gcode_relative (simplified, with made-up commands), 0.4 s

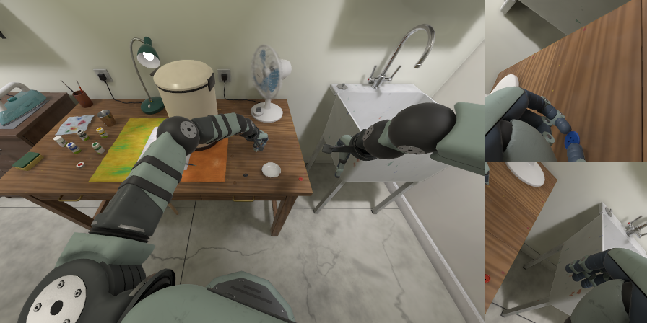R 520 -140 221, 0 0 -100, 100 0 0, 81, tips 13 -10 103, 18 89 104, 3 90 105, -11 90 102. L 691 115 22, 0 0 -100, -90 43 0, 7, tips 15 -25 90, 15 -52 92, 5 -37 55, -8 -34 49. Camera 128 23 617, 60 19 -78, 30 -95 0

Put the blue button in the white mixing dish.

T1 G91 G1 X-0.3 Y-0.4 Z-0.4
T2 G91 G1 X-55.7 Y-35.6 Z10.4 A0.0 B0.0 C0.0 S0.0
